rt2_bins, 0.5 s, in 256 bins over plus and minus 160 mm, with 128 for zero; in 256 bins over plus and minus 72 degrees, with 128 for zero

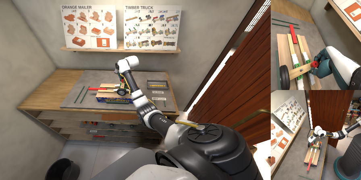R 615 -282 185, 0 -1 -100, 99 14 0, 16, tips 15 25 124, 15 68 125, 7 43 71, -10 40 62, -21 39 57. Base. Head -33 46. Camera 60 -47 689, 59 -37 -72, -54 -84 0

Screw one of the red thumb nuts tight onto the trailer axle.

0 128 129 128 128 128 215 221 128 128 128 128 124 128 128 128 130 128 128 130 128 128 129 128 128 128 128 128
